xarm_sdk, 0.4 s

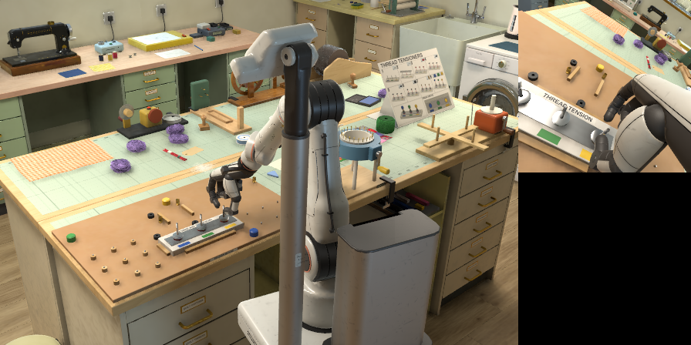R 586 67 70, -2 12 -99, 98 22 0, 16, tips 24 41 155, 25 91 157, 9 63 91, -14 60 81, -31 58 73. Base. Camera -973 645 1042, 81 -37 -45, -41 -91 0
arm.set_servo_cartesian([585.8, 67.1, 69.9, 179.8, -7.1, 102.8])
arm.set_gripper_position(97)
arm.move_thumb(24.3, 40.5, 154.8)
arm.move_index(24.7, 91.4, 156.8)
arm.move_middle(9.0, 63.3, 90.6)
arm.move_ring(-14.0, 59.7, 80.6)
arm.move_little(-31.2, 58.5, 73.1)
base.move(0.0, 0.0, 0.0)

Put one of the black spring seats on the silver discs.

arm.set_servo_cartesian([621.0, 112.6, 98.2, 179.9, -7.1, 97.2])
arm.set_gripper_position(92)
arm.move_thumb(24.3, 41.5, 154.8)
arm.move_index(24.8, 92.4, 156.8)
arm.move_middle(9.0, 61.8, 104.3)
arm.move_ring(-13.9, 57.5, 90.9)
arm.move_little(-30.1, 55.7, 83.2)
base.move(-0.1, 0.0, 0.0)
